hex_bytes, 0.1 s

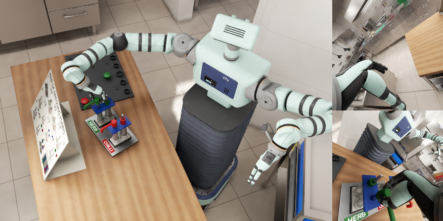R -238 1339 1032, -1 100 -2, 98 0 -21, 18, tips 12 22 104, 17 53 105, 3 53 105. L 406 1178 597, 0 100 0, 62 0 79, 81, tips 13 10 103, 18 -89 104, 3 -90 105. Base. Camera 1544, 5 81 59, 100 -6 0

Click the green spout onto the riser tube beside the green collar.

7FC8058117F27FF80FF448008008008008008008008008007FC7FD803800800800000800800800800800800800800800800800800
